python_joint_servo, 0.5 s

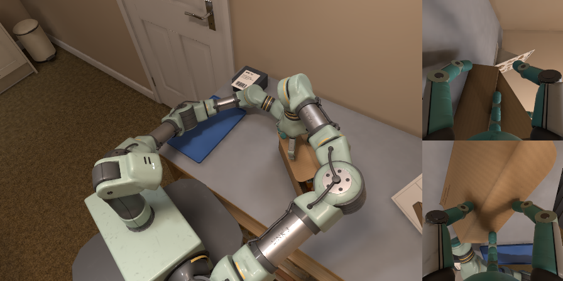R joints 111 9 -97 79 -111 111 58, 533 -5 176, 8 -4 -100, -89 44 -9, 77, tips 0 -47 147, 41 24 147, -40 23 146. L joints 63 30 -59 62 -64 51 -55, 698 76 74, 39 -89 -23, 55 3 83, 81, tips 0 48 146, 42 -25 147, -46 -15 146. Torso joints 246. Base. Camera 62 -367 978, 27 55 -79, 79 -59 -14
right.servo_j([1.934, 0.160, -1.688, 1.374, -1.931, 1.945, 1.019])
right.gripper.move(0.077)
right.move_thumb(0.000, -0.047, 0.147)
right.move_index(0.041, 0.024, 0.147)
right.move_middle(-0.040, 0.023, 0.146)
left.servo_j([1.092, 0.526, -1.028, 1.084, -1.117, 0.896, -0.956])
left.gripper.move(0.081)
left.move_thumb(0.000, 0.048, 0.146)
left.move_index(0.042, -0.025, 0.147)
left.move_middle(-0.046, -0.015, 0.146)
torso.move(0.246)
base.move(0.000, 0.000, 0.000)

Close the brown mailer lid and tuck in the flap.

right.servo_j([1.919, 0.136, -1.763, 1.516, -2.123, 1.855, 1.235])
right.move_index(0.040, 0.023, 0.146)
left.servo_j([1.082, 0.517, -1.032, 1.072, -1.125, 0.886, -0.973])
left.gripper.move(0.085)
left.move_index(0.043, -0.025, 0.146)
left.move_middle(-0.040, -0.038, 0.147)
